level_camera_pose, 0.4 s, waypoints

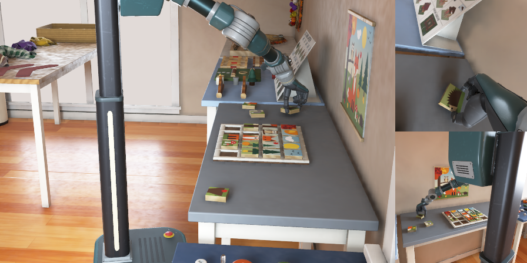R 382 562 2023, 0 100 0, 81 0 59, 32, tips 15 14 124, 15 79 125, 7 43 70, -10 40 62, -21 39 56. Base. Camera 589, 0 31 95, 100 0 0
R596640756500600500581500559032t500500500i500500500m500500500r500500500l500500500 B500500500

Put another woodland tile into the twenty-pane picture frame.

R589630746500600499591501542017t500511499i501490499m500500496r500500497l501501497
